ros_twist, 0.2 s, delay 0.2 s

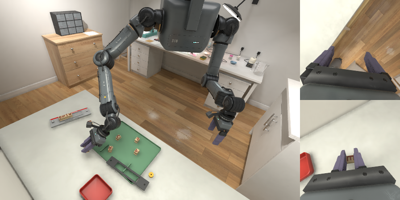R 517 -560 856, 31 -72 -62, -92 -40 0, 25. L 521 125 977, 8 -12 -99, -98 19 -10, 94. Base. Camera 981 -305 1580, -77 11 -63, 6 99 10

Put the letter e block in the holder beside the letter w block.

right_twist: {linear: {x: 0.000, y: 0.000, z: 0.000}, angular: {x: 0.00, y: 0.00, z: 0.00}}
right_gripper: {position: 0.022}
left_twist: {linear: {x: 0.000, y: 0.000, z: 0.000}, angular: {x: 0.00, y: 0.00, z: 0.00}}
left_gripper: {position: 0.094}
cmd_vel: {linear: {x: -0.107, y: -0.126}, angular: {z: 0.15}}
